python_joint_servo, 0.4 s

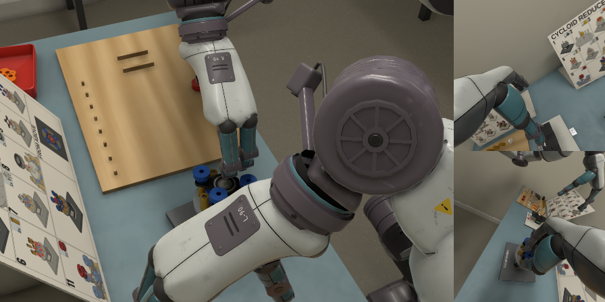R joints 144 47 -102 122 108 -48 -11, 596 -9 935, 0 1 -100, 16 99 1, 14, tips 21 40 153, 34 74 154, 9 75 154. L joints 112 56 -48 115 65 -97 47, 734 276 1048, 0 0 -100, -100 0 0, 119, tips 22 14 152, 30 -130 154, 6 -130 154. Torso joints 280. Camera 824 529 1538, -27 -65 -72, -93 37 1
right.servo_j([2.517, 0.825, -1.780, 2.124, 1.887, -0.833, -0.191])
right.gripper.move(0.014)
right.move_thumb(0.021, 0.040, 0.153)
right.move_index(0.034, 0.074, 0.154)
right.move_middle(0.009, 0.075, 0.154)
left.servo_j([1.957, 0.984, -0.834, 2.003, 1.139, -1.699, 0.815])
left.gripper.move(0.119)
left.move_thumb(0.022, 0.014, 0.152)
left.move_index(0.030, -0.130, 0.154)
left.move_middle(0.006, -0.130, 0.154)
torso.move(0.280)

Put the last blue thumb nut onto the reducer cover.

right.servo_j([2.581, 0.827, -1.831, 2.271, 1.386, -0.871, 0.678])
right.gripper.move(0.000)
right.move_thumb(0.022, 0.051, 0.150)
right.move_index(0.033, 0.069, 0.153)
right.move_middle(0.009, 0.071, 0.152)
left.servo_j([1.951, 0.983, -0.838, 2.003, 1.135, -1.695, 0.815])
torso.move(0.283)
